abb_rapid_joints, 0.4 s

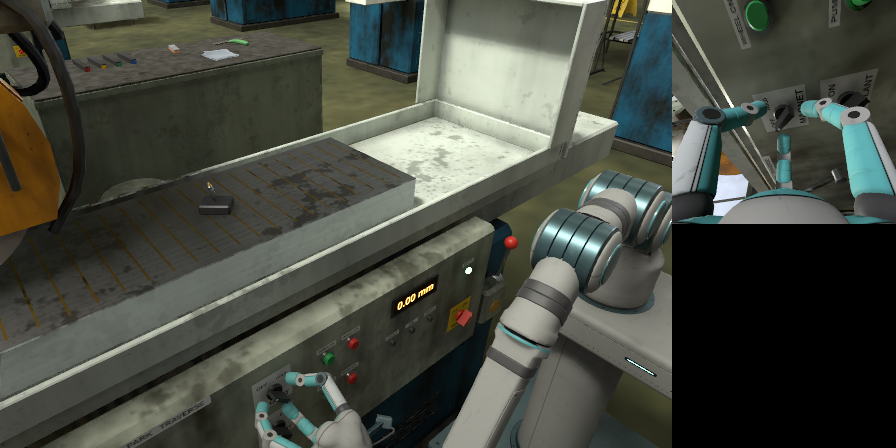R joints -5 62 14 69 -89 88 7, 718 -218 880, 10 -99 -3, 66 9 -74, 55, tips 0 -37 179, 33 19 179, -32 19 179. Camera 998 258 1584, -54 -65 -54, -77 64 0
MoveAbsJ [-5.4,62.2,13.8,69.2,-89.1,88.4,7.1], vmax, fine, tool0;
g_MoveTo 55.2;
Set_thumb [0.0,-37.4,179.0];
Set_index [32.5,18.7,178.7];
Set_middle [-32.3,18.7,178.9];

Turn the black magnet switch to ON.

MoveAbsJ [-4.8,62.2,13.8,69.1,-89.7,88.0,7.1], vmax, fine, tool0;
g_MoveTo 55.0;
Set_index [32.4,18.8,178.7];
Set_middle [-32.5,18.2,179.0];
